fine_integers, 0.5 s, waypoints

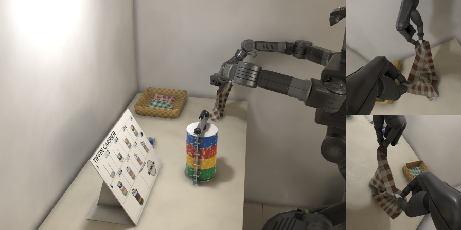R 609 -187 199, 3 5 -100, 62 78 6, 0, tips 15 41 123, 16 55 124, 7 45 62, -10 43 56, -22 41 51. L 590 -22 201, 17 -19 -97, -64 73 -26, 0, tips 10 -41 124, 18 -48 125, 6 -45 63, -10 -43 56, -22 -42 51. Base. Camera -134 1673 954, 46 -77 -44, -86 -51 0
60894,-18690,19929,10315,29530,890,0,1515,4092,12262,1638,5542,12392,682,4523,6226,-982,4288,5601,-2217,4126,5084,58978,-2240,20063,-10669,28301,-3703,0,995,-4109,12363,1780,-4822,12474,634,-4493,6264,-1047,-4319,5570,-2206,-4191,5107,0,0,0

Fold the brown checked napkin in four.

60889,-18583,20136,10308,29534,887,0,1692,5646,11631,1892,3999,11681,678,4525,6219,-990,4304,5587,-2192,4127,5076,59038,-2049,20224,-10670,28325,-3666,0,1731,-6244,11448,2073,-2699,11359,636,-4484,6290,-1068,-4283,5563,-2137,-4101,5171,6,-2,0
